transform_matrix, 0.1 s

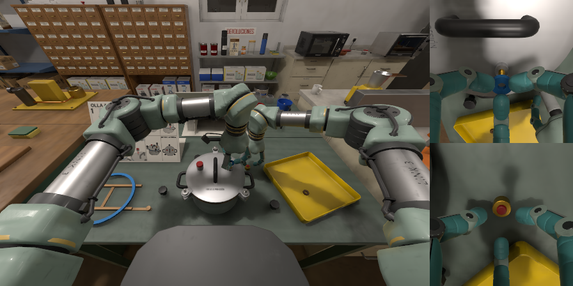R 548 -163 59, 0 0 -100, 50 -87 0, 36, tips 0 -26 146, 23 13 146, -23 13 147. L 446 -62 168, 0 0 -100, 87 50 0, 17, tips 0 17 132, 14 -8 133, -13 -8 133. Base. Head 0 42. Camera 110 -1 576, 74 0 -68, 0 -100 0
right matrix: 0.867 0.499 -0.004 0.548 0.499 -0.867 0.002 -0.163 -0.003 -0.004 -1.000 0.059; gripper: 0.036; thumb: 0.000 -0.026 0.146; index: 0.023 0.013 0.146; middle: -0.023 0.013 0.147
left matrix: -0.500 0.866 -0.001 0.446 0.866 0.500 -0.002 -0.062 -0.001 -0.002 -1.000 0.168; gripper: 0.017; thumb: 0.000 0.017 0.132; index: 0.014 -0.008 0.133; middle: -0.013 -0.008 0.133
base: 0.000 0.000 0.000
head: 0.000 0.738

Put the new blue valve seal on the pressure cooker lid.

right matrix: 0.867 0.499 -0.005 0.549 0.499 -0.867 0.001 -0.162 -0.004 -0.003 -1.000 0.037; gripper: 0.037; middle: -0.023 0.013 0.146
left matrix: -0.501 0.866 -0.002 0.446 0.866 0.501 -0.001 -0.062 0.000 -0.002 -1.000 0.156; gripper: 0.002; thumb: 0.000 0.013 0.130; index: 0.009 -0.005 0.130; middle: -0.008 -0.005 0.130
head: -0.001 0.739
